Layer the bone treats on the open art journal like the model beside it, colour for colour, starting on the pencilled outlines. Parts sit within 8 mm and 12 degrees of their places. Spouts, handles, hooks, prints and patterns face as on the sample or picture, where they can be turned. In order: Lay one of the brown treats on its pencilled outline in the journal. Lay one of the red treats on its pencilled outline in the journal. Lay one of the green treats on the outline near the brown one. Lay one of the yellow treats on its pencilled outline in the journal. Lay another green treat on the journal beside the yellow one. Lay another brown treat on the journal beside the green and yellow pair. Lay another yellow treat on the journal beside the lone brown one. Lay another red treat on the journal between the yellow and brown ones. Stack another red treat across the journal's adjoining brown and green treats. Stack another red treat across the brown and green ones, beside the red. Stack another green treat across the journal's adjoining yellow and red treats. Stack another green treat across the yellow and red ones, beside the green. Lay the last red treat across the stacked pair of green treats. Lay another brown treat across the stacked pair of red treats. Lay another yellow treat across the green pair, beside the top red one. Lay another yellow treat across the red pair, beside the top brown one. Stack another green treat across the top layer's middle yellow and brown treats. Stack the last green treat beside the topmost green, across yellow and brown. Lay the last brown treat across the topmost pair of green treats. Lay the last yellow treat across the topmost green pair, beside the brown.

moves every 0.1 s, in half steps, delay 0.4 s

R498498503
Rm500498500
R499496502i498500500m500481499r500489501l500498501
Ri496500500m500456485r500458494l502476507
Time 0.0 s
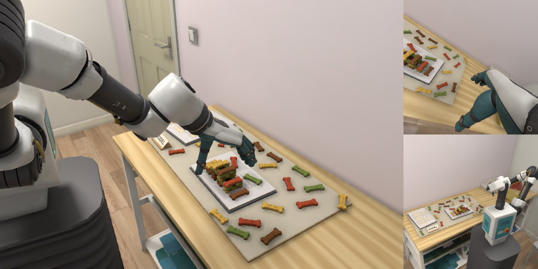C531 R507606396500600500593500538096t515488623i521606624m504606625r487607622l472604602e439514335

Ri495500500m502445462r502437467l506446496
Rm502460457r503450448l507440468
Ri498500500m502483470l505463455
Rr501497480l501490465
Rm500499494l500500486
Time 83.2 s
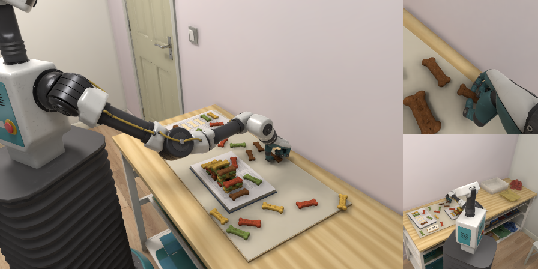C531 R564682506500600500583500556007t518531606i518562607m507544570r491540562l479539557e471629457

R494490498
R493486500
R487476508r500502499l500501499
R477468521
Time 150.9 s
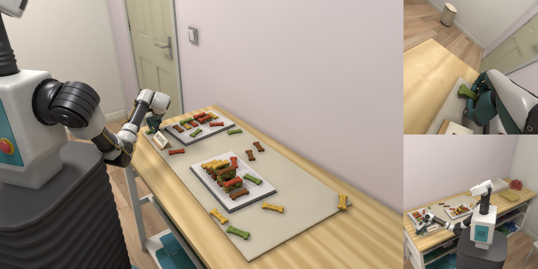C531 R432682568500600500447499585007t517531606i518563607m506543568r490540561l479540555e416650479

R499490496m500501499r500501499
R499484499t500503499i500496499
R499472499
R503460500
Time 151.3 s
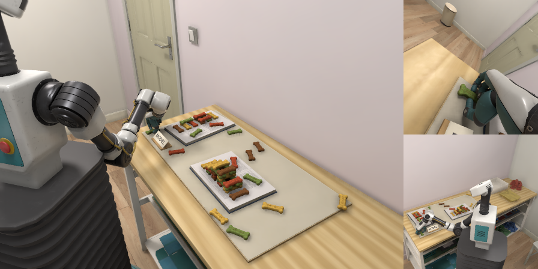C531 R432682568500600500447500585007t518531606i518563607m506544565r490541559l478541553e416649479

R517452500
R535450501
R559456502
R581464503
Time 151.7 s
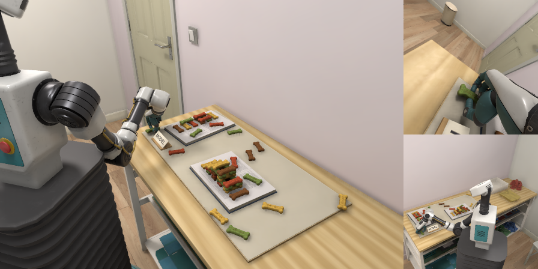C531 R432679568501600499447501585007t518531606i518562607m506545565r490542558l478541552e415649479

R598476503
R606484503
R610488504
R608492501
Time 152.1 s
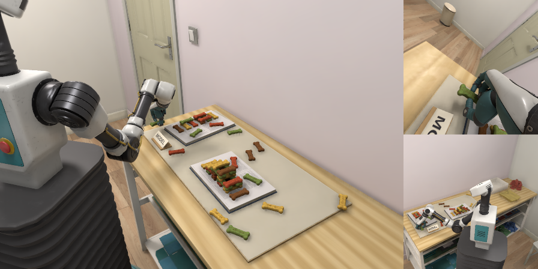C531 R441670568501600499447501585007t518531606i518562607m506545565r490542558l478541552e421647482

R596494502
R581496500
R557496502
R535498501
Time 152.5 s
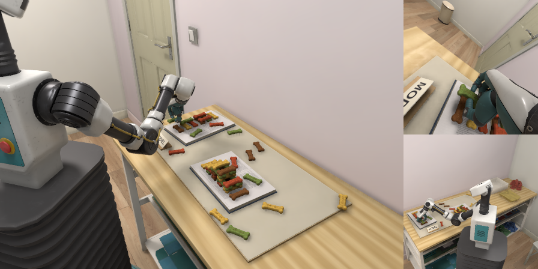C531 R462668569501600499447501585007t518531606i518562607m506545565r490542558l478541552e439641483

R516498498
hold
hold
hold
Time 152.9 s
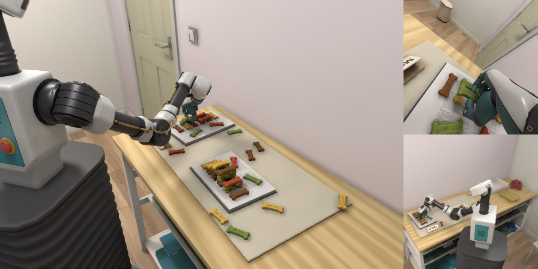C531 R477668570500600499447501585007t518531606i518562607m506545565r490542558l478541552e450633485

R497496500
R497498500503500500500
R497506500513500507500
R497518500523498514500
R499524499523498514500
R499522499516500510500
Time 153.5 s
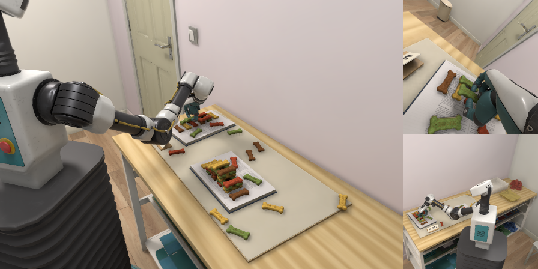C531 R478668569501600499447501585007t518531606i518562607m506545565r490542558l478541552e451632485

R497518497
R496512499504500501500
hold
hold
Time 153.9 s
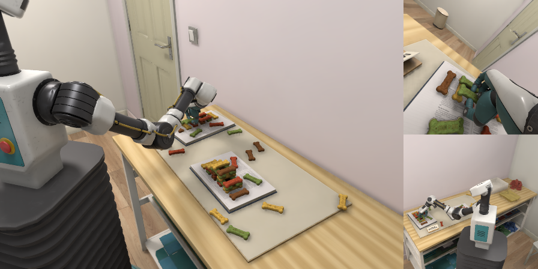C531 R478671570494599510447488584007t518531606i518562607m506545565r490542558l478541552e453635481

hold
R499496499497500500500t500502499
R499494499t500501500i500499500
Rt500499500i500501500
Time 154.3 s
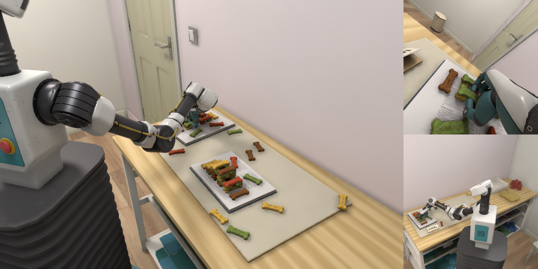C531 R478675570492599514447484583007t518531606i518562607m506545565r490542558l478541552e454637479

R499494499t500497500i500503500
R499490499t500495500i500504500
R497486497499500499500
R494478492489502492500i499502500m500499504r500500502l500500502
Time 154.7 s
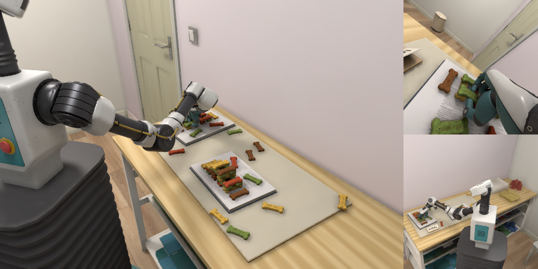C531 R478675570492599513447485584008t518531606i518563608m506545565r490542558l478541552e454636479

R490472482479504488500i499501500m500500506l500500503
R487468465479508488500m500500506r500499506l501498505
R481474445486512492500t499500500i500501500m500500505l500499503
R478482423493516496500r500499505
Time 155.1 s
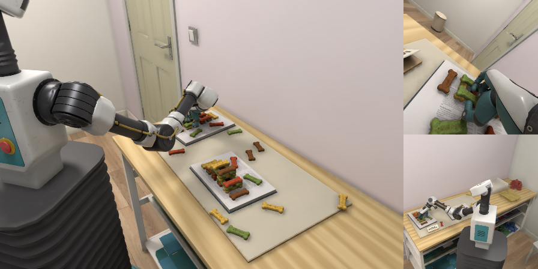C531 R478673570492599512447486584015t518526606i518567608m506544565r490542558l478541552e454636479

R475490408497518497500m500500502r500500502l500500502
R472498397500520500500r500500502
R467504390500522500500m500500501
R466510389499522501500l501499501
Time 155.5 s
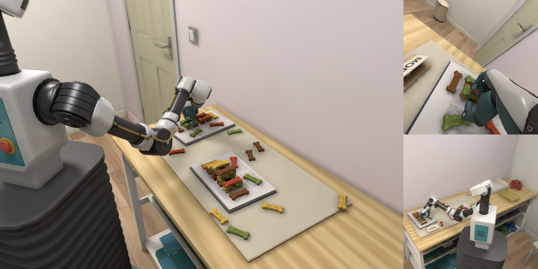C531 R476669562500600500452500588015t517526607i517568608m506544572r490540564l478540557e451639478

R467514390499522501500
R470516401499520501500
R473514418500518500500
R479512441500512500500
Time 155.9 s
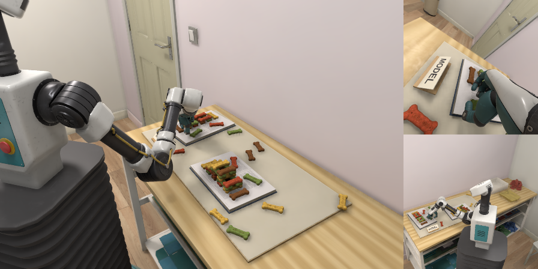C531 R471669542501600500465500594015t517526607i517568608m506544574r490540566l478540559e452650456

R485508463500508500500
R493504482
hold
hold
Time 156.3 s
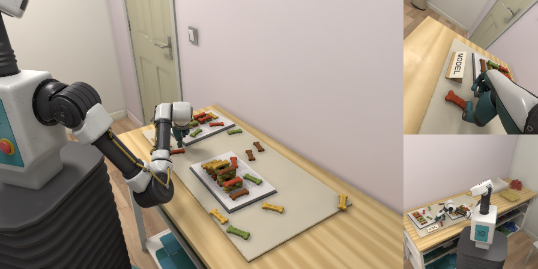C531 R465672523500600500478500598015t517526607i517568608m506544574r490540566l479539559e455653431

hold
hold
hold
R499498501
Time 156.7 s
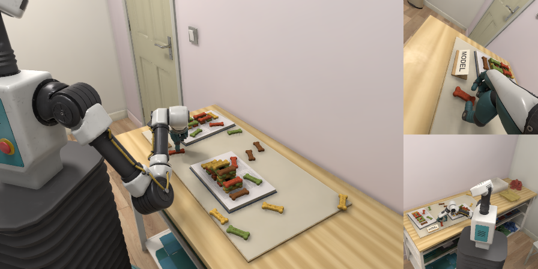C531 R464673520500600500481500598015t517526607i517568608m506544574r490540566l479539559e456652423

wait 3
R499512501
R499526501
R497536500
R496536501
R497528500500498500500
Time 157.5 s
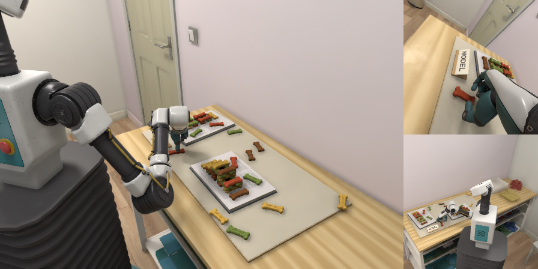C531 R464674520500600500480500598015t517526607i517568608m506544574r490540566l479539559e456652424

R497518500
R497506500
hold
R499502499
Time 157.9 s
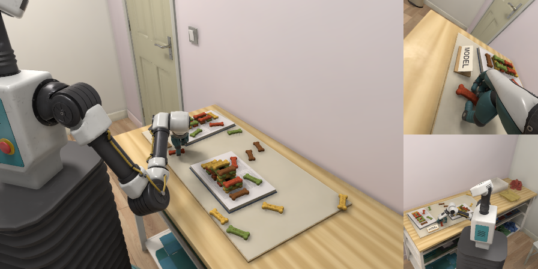C531 R464680520500600500480500598015t517526607i517568608m506544574r490540566l479539559e452654424

hold
hold
Rt501505500i501496501
hold
